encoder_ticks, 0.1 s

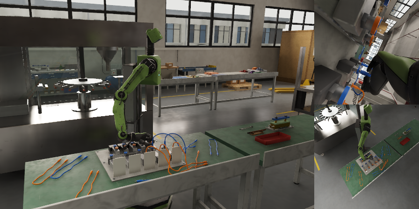R joints -39 47 50 76 -46, 215 -499 948, 95 -19 -24, 20 98 0, 7, tips 17 31 106, 18 63 108, 6 44 73, -10 40 65. Torso joints 900. Base. Camera 635 -2060 1629, -24 94 -24, 97 25 1
1603,2578,2622,2916,1520,7,17,31,106,18,63,108,6,44,73,-10,40,65,900,0,0,2048

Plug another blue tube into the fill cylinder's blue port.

1580,2600,2653,2894,1534,7,16,31,106,17,63,108,6,43,75,-10,41,66,900,0,0,2048
